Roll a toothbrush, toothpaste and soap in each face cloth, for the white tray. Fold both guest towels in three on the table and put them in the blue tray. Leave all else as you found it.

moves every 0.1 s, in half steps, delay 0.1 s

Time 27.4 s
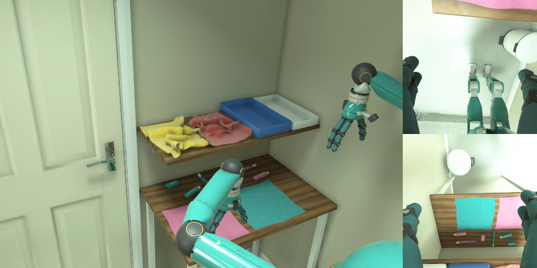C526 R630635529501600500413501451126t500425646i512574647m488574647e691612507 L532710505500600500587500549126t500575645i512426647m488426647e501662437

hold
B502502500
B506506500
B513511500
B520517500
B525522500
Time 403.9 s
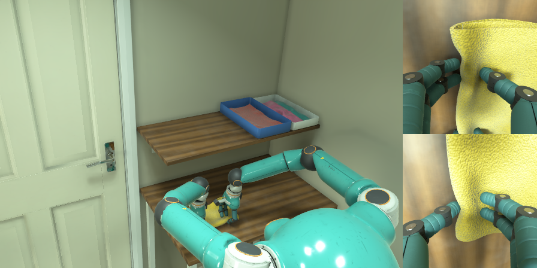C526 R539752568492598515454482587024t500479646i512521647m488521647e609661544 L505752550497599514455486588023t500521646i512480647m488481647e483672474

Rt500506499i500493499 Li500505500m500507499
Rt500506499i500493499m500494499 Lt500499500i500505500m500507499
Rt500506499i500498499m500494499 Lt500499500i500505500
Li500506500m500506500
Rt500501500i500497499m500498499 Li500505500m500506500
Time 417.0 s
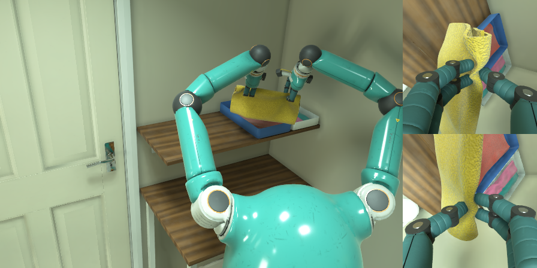C526 R590617585495581558515443581006t500489644i512513645m488513646e655597522 L552617593499577563516438577005t500520645i512497646m488498646e494604522

hold
hold
hold
hold
R500500500
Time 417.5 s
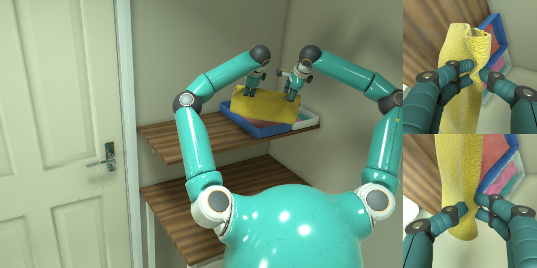C526 R590617585495581558515443581006t500489644i512513645m488513646e655597522 L552617593499577563516438577005t500520645i512497646m488498646e494604522

hold
hold
hold
hold
hold
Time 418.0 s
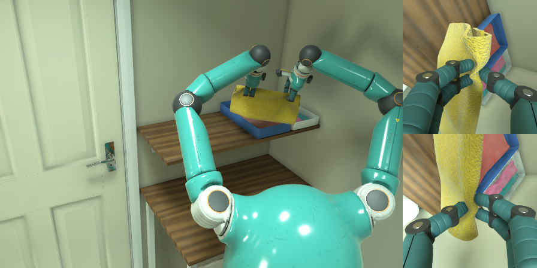C526 R590617585495581558515443581006t500489644i512513645m488513646e655597522 L552617593499577563516438577005t500520645i512497646m488498646e494604522

hold
hold
hold
hold
hold
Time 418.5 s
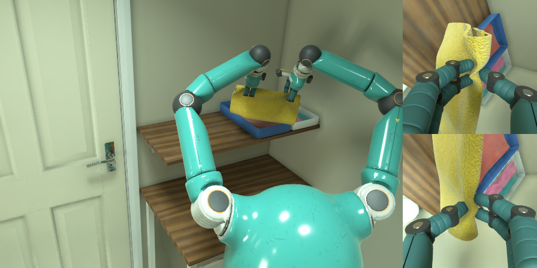C526 R590617585495581558515443581006t500489644i512513645m488513646e655597522 L552617593499577563516438577005t500520645i512497646m488498646e494604522

hold
hold
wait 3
B505505500
B514512500
B521519501
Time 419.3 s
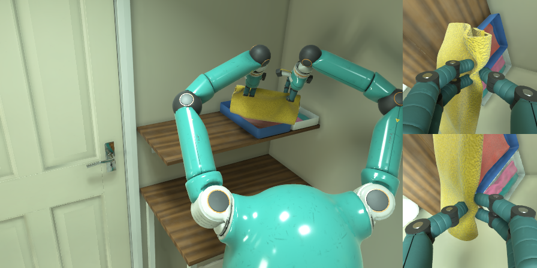C526 R590617585495581558515443581006t500489644i512513645m488513646e655597522 L552617593499577563516438576005t500520645i512497646m488498646e493604522

B522521501
B518517500
B509508499
B501501489
B498498472
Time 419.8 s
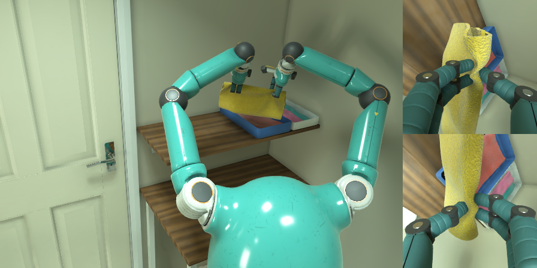C526 R578618596495581558515443581006t500489644i512513645m488513646e645597531 L541618603500578563515438577005t500520645i512497646m488498646e484604531

B499498455
B500500449
B500501453
B500500465
B500500484
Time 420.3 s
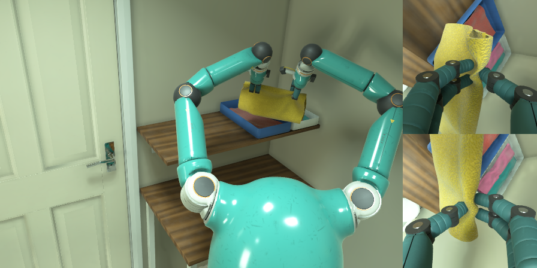C526 R598618591503581558527443578006t500489644i512513645m488513646e654597518 L562618604509578562527438574004t500520645i512497646m488498646e494604542

hold
hold
hold
hold
hold
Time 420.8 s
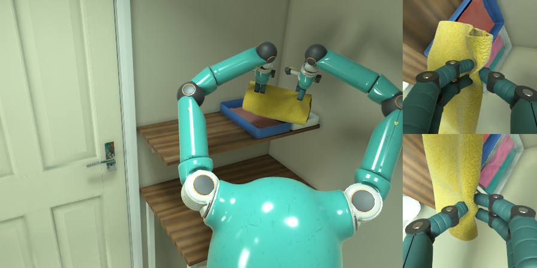C526 R602617589505581558529443577006t500489644i512513645m488513646e655597515 L566618603510578562529438573004t500520645i512497646m488498646e496604543

R501500498
hold
L499502502
hold
hold
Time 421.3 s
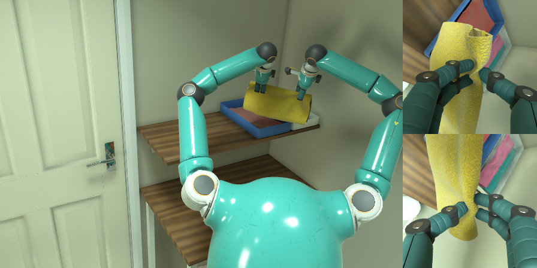C526 R602617589505581558529443577006t500489644i512513645m488513646e655597515 L566618603510577562529438573004t500520645i512497646m488498646e496604543

hold
hold
hold
hold
hold
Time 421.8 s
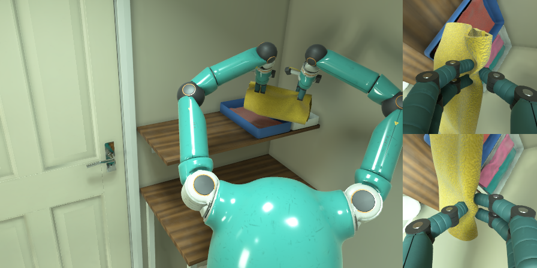C526 R602617589505581558529443577006t500489644i512512645m488513646e655597515 L566618603510577562529438573004t500520645i512497646m488498646e496604543

hold
hold
hold
hold
hold
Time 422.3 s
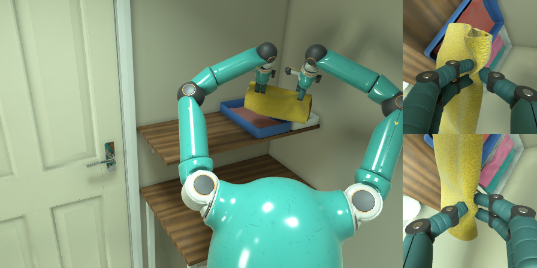C526 R602617589505581558529443577006t500489644i512512645m488513646e655597515 L566618603510577562529438573004t500520645i512497646m488498646e496604544

hold
hold
hold
R487500511502510504500 L494500526503510502500
R475500522508518507500 L490500552510520503500
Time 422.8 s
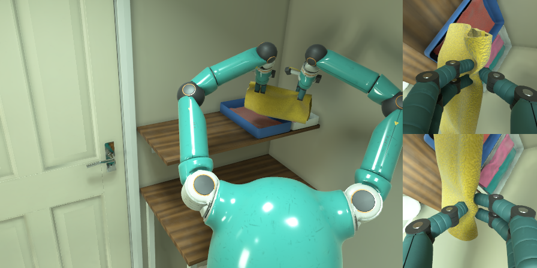C526 R602617589505581558529443577006t500489644i512512645m488513646e655597515 L566618603510577562529438573004t500520645i512497646m488498646e496604544

R466500529509522508500 L486500566511522504500
R466500529508522510500 L487498565512522503500
R469500528508522510500 L490498564512524503500
R469500528508522507500 L489500561512524503500
R467500532508520507500 L489502561511520502500
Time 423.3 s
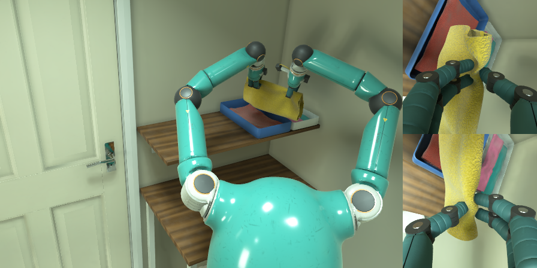C526 R594617596511578562547441566006t500489644i512512645m488513646e646596519 L564617619521572566544433559004t500519645i512497646m488498646e494610547

R467502536509518505500 L486502562511516502500
R468502539508516502500 L487500560511514502500
R468502539508516502500 L487500557509512501500
R466500538508516502500 L487500557509512501500
R466500538508514502500 L487502560511514502500
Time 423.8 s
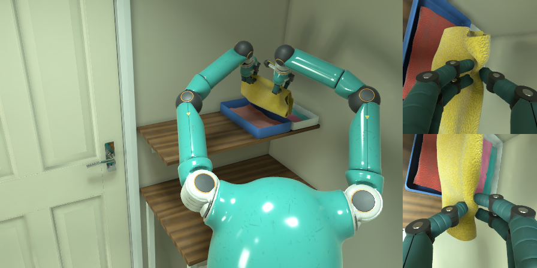C526 R586618606519574565560439552006t500489644i512513645m488513646e631596525 L561617635530567568554429546004t500519645i512497646m488498646e495615551

R466502545508512502500 L484502562512510500500
R466504549506512501500 L483502564512508500500
R465502551506512501500 L483502564509506501500
R466502549506510501500 L483502560509504501500
R482500531 L490500536507502500500
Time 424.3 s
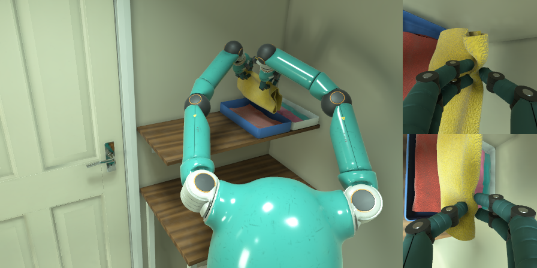C526 R576618619525571566567438541007t500489644i512513646m488513646e611603530 L557618652537561570558426534004t500519645i512497646m488498646e504619554

R494500510503502499500 L496500514
R500498500503500499500
R501498498
hold
hold
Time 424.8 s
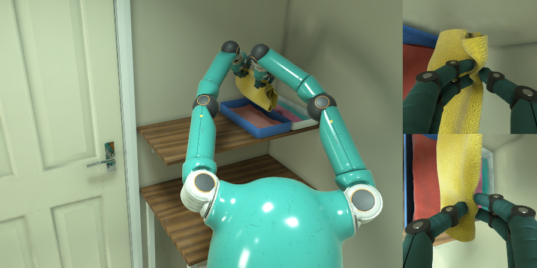C526 R574618623527569567568437538007t500489644i512513646m488513646e603606531 L556618656538559571558425531004t500520645i512497646m488498646e509619554

hold
hold
hold
hold
hold
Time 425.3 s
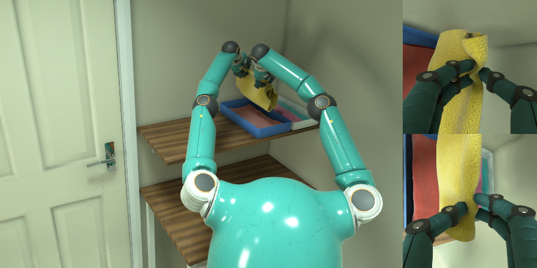C526 R574618623527569567568437538007t500489644i512513646m488513646e603606532 L556618657538559572558425531004t500520645i512497646m488498646e509619554

hold
hold
hold
R518510506 L513514505
R536520514499500497500e534496509 L526530511502498501500
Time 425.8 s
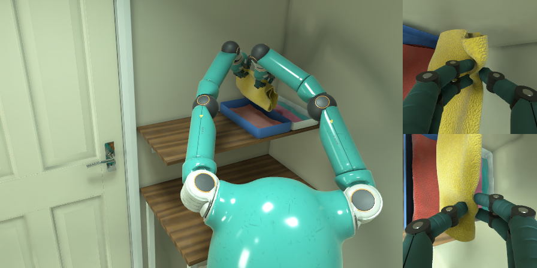C526 R574618623527569567568437538007t500489644i512513646m488513646e603606532 L556618657538559572558425531004t500520645i512497646m488498646e509619554

R546524520499502497500e535498507 L535538516
R544522519499502497500 L533534515502498501500
R540526519498502496500 L530534513502498501500
R535532519496504495500 L527538514502496501500
R533534519496506495500 L526538515502496501500
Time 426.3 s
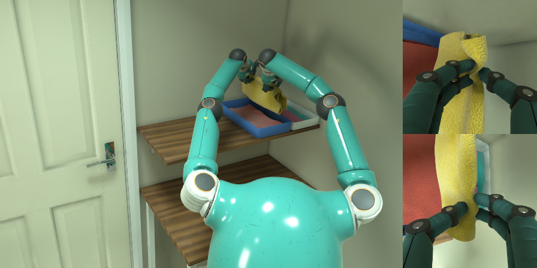C526 R584624628530569566567435537007t500489644i512513646m488513646e611607534 L564627660536558573559425531004t500519645i512497646m488498646e514624555

R533534519499504495500 L526540515503496502500
R533540519496504495500 L526544515503496502500
R529542515495506497500 L522546513
R519536511497506498500 L515536509502498501500
R510524506497504498500 L508526507
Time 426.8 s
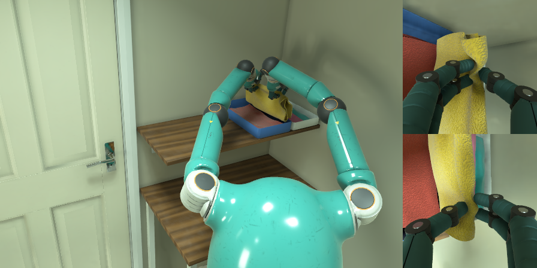C526 R593635633536570562566434537007t500489644i512513645m488513646e614612538 L571638664533557575559425531004t500519645i512497646m488499646e519629557

R503512502 L502512504
hold
R501500498
L500502500
L500502500
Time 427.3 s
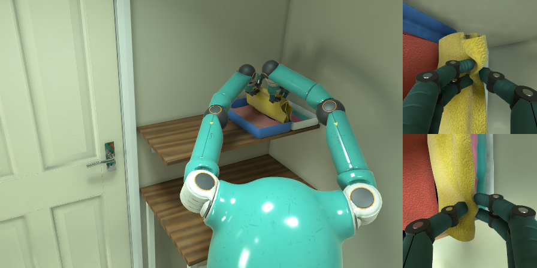C526 R594638633537571560566434537007t500489644i512513645m488513646e614614539 L572641665532557575559425531004t500519645i512497646m488499646e519631558

hold
hold
hold
R493512496498502499500 L498510499499500502500
R486526492496502502500 L494520499498500503500
R477532488492502505500 L486526496493500508500
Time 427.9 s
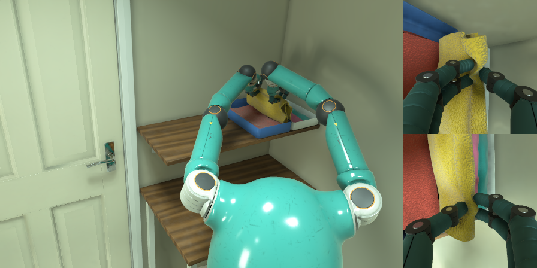C526 R593640633538571559566435537006t500489644i512513645m488513646e614614539 L572643664532558575559426531004t500519645i512497646m488499646e518631558

R473526484490504508500 L482522491490502513500
R466528480488504512500 L476520486488504516500
R462530477489502514500e487504502 L471522483487504518500
R462534477489502514500t500505498e489502503 L466526482484502519500
R460534476486502515500 L466530482484502519500
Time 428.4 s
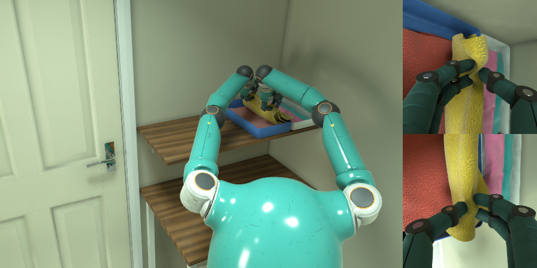C526 R585648628532580551573445540007t500489644i512513645m488513646e611616540 L565649661526568568569438537004t500519645i512497646m488498646e516631558

R462536477485502517500 L470530484483502520500
R469532482486502515500 L475528487483502520500
R482520487491502511500 L487516490489502514500
R494508494 L496506495
hold
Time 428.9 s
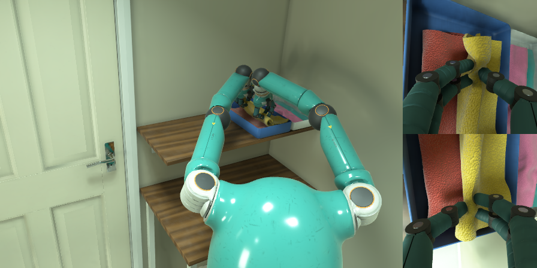C526 R577656624523588542579458544007t500489644i512513645m488513646e609619541 L559656658516579559578453542004t500519645i512497646m488498646e521632558

hold
hold
R498502499500498507500 L498502499501498505500
R496506495500496516500 L495504497502496513500
R497506493502496520500 L495504497502496513500
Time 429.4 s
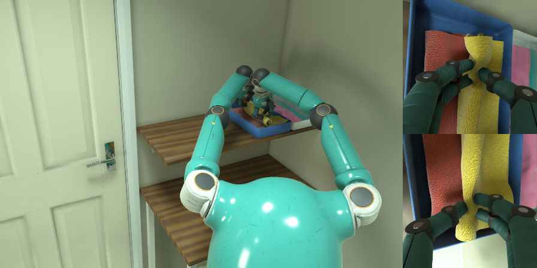C526 R576657623519589542581462545007t500489644i512513645m488513645e610619541 L558656657513579559579456542004t500519645i512497646m488498646e521631558

R496506495502496520500 L498502496501496510500
hold
R498500499500498504500
hold
hold
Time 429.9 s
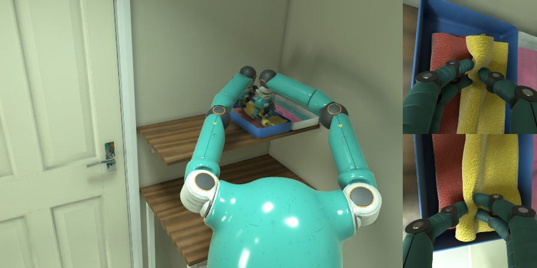C526 R575658623508590543584470546007t500489644i512513645m488513645e619618542 L557657657507580560581460544004t500519645i512497646m488498646e521631557

R499496497m500496499 L500498500
R499494497t500500499i500500499m500499500 L498494499t500496499i500499499m500499499
R497488498t500492501i500507501m500507501 L497488498t500503500i500487500m500487500
R495484497t500486501i500511501m500511501 L495484497t500507500i500480500m500479500
R493478496t500487501i500511501m500511501 L495480497t500508501i500480500m500479500
R491474495 L491476495i500488500m500487500
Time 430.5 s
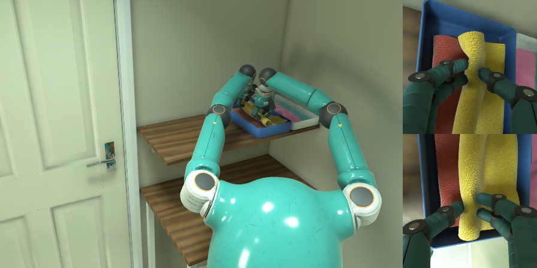C526 R574656622508590543583470546020t500481645i512518646m488519646e618618542 L557655656507580560581460544017t500521645i512487646m488487646e521630557

R488468493504500498500i500503500m500503500 L489468491501502498500
R483462490508498495500t500499500 L483462490502500497500m500499500
R478452487507498492500 L478452487505500491500
R476442486505500491500 L476442486506500485500
R476432486510498494500 L473432486506502482500
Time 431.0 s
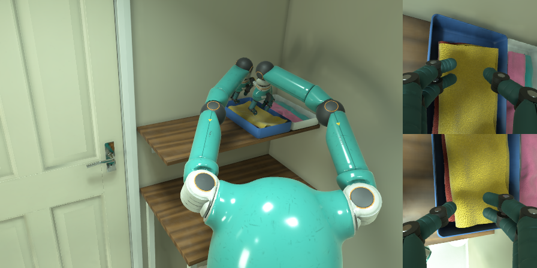C526 R571648620509588546582467546034t500473645i512525646m488525647e613614539 L554647654508579561580458543034t500526646i512475646m488475646e514625556

R478430487513496498500e479468473 L478430487502504485500
R489454491510498499500 L489454491499504490500
hold
hold
hold
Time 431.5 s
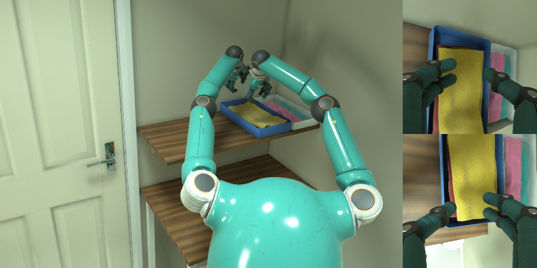C526 R566633617512584553580460544034t500473645i512525646m488525647e607609534 L549632651519576563575448540034t500526646i512475646m488475646e508620554

L498496499
hold
R499498497 L499498497
R499498497 L498498499
L498498499
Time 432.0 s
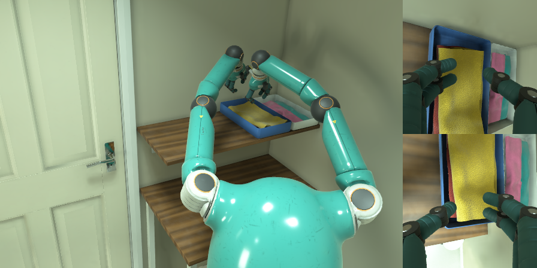C526 R566633617512584553580460544034t500473645i512525646m488525647e607609534 L549632651519575563575448540034t500526646i512475646m488475646e507620554

hold
hold
hold
R512500484500490496500t500495500i500506500m500506500 L505500473497494493500t500505500i500495500m500495500
R523498465501482491500t500486500i500514500m500514500 L506498443494488487500t500513500i500487500m500486500
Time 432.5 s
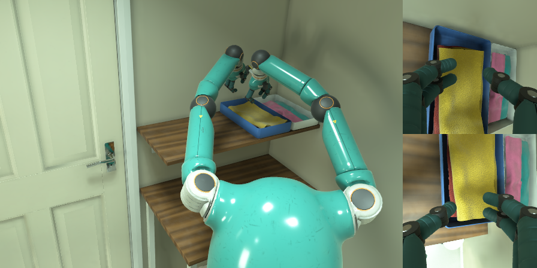C526 R566633617512584553580460544034t500473645i512525646m488525647e607608534 L549632651519576563575448540034t500526646i512475646m488475646e507620554

R532496454502478489500t500483500i500517500m500517500 L506496427494484483500t500517500i500483500m500483500
R532498449500476488500t500488500 L508500421494484483500
R534500451501476487500 L508502421491484483500
R533500452501476487500 L508500423490484482500i500497500
R533500452500476488500e561482476 L509500422491484480500
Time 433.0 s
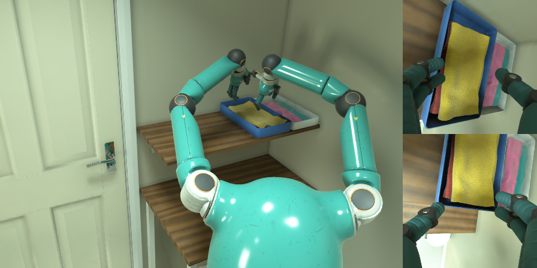C526 R574632605509582557566452558068t500457645i512542646m488542647e627602531 L550631633521576562561440553068t500543646i512458646m488458647e488618551

R533498452500478488500 L509500422492484481500
R536502452501478487500 L511504418491484483500
R540508452501476487500 L513508415490484482500
R542514453500476488500 L515514413490486482500
R543514451500478488500 L515516413491484483500e470492480
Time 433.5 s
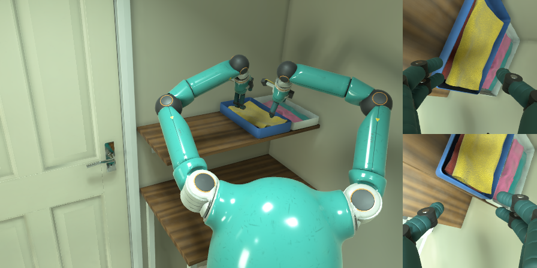C526 R583633592506580560545444570069t500456645i512543646m488543647e645599524 L553632611524576560541436565069t500544646i512457646m488457647e477617547

R543512451500478488500 L513516412491484483500e474488477
R541512450499476486500 L513514412492484481500
R541514450499476486500 L516514411492484481500
R542516453500478488500 L515516416491484483500
R530510469500486493500 L510510443493490489500
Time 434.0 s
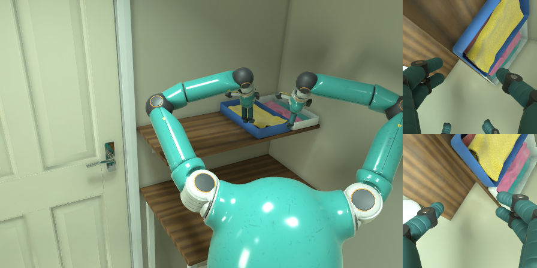C526 R594636579502579562522439577069t500456645i512543646m488543647e661601515 L557636587528576559520435574069t500544646i512457646m488457647e470615541

R512504488499494497500 L503504479
hold
hold
hold
hold
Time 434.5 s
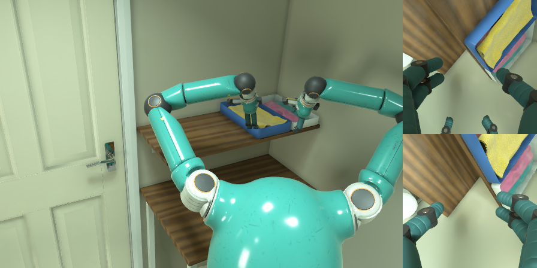C526 R598638575500579562514439578069t500456645i512543646m488543647e666602512 L558637580529576558513437576069t500544646i512457646m488457647e469614540

L503500499
R501500503 L503502502
hold
hold
hold
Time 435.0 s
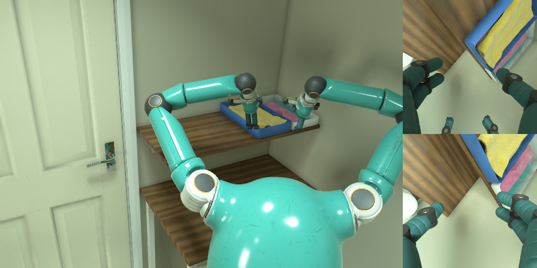C526 R598638575500579562515439578069t500456645i512543646m488543647e666602512 L558637580529576558513437576069t500544646i512457646m488457647e469614541

hold
hold
hold
hold
hold
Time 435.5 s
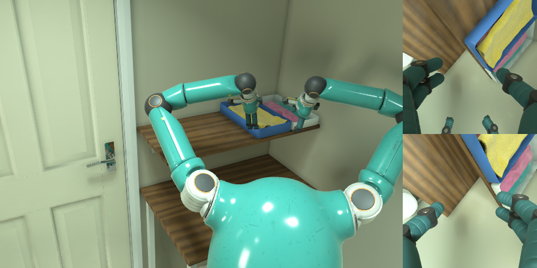C526 R598638575501579562515439578069t500456645i512543646m488543647e666602512 L558637580529576558513437576069t500544646i512457646m488457647e469614541

hold
hold
hold
hold
hold
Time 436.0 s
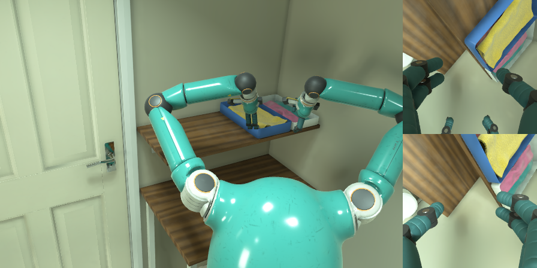C526 R598638575500579562515439578069t500456645i512543646m488543647e666602512 L558637580529576558513437576069t500544646i512457646m488457647e469614541

done
